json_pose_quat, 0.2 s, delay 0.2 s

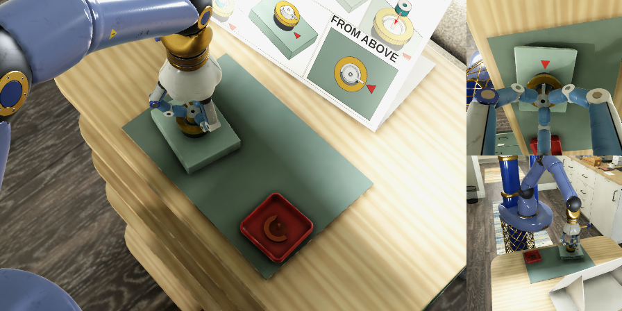R 558 -32 67, 0 0 -100, 51 -86 0, 18, tips 0 -19 133, 14 8 132, -15 8 132. Base. Camera 84 -344 933, 44 22 -87, 45 -89 0
{"arm": {"position": [0.558, -0.032, 0.067], "rotation": [0.001, -0.964, -0.265, -0.001], "gripper": 0.018, "thumb": [0.000, -0.019, 0.133], "index": [0.014, 0.008, 0.132], "middle": [-0.015, 0.008, 0.132]}, "base": [0.000, 0.000, 0.000]}

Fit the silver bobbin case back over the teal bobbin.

{"arm": {"position": [0.561, -0.032, 0.066], "gripper": 0.003, "thumb": [0.000, -0.005, 0.123], "index": [-0.004, -0.003, 0.118], "middle": [0.004, -0.002, 0.118]}}
